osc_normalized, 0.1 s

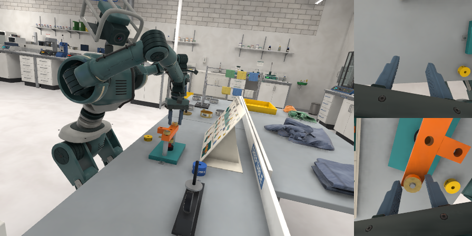R 363 65 136, 0 0 -100, -84 -54 0, 42. L 336 329 234, 16 -5 -99, -25 -97 0, 48. Base. Camera 571 -902 448, -19 94 -28, 97 23 11

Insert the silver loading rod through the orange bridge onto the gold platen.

[0.024, -0.059, 0.083, -0.006, -0.004, 0.011, 0.24, 0.000, 0.000, 0.000, 0.000, 0.000, 0.000, 0.13, 0.000, 0.000, 0.000]
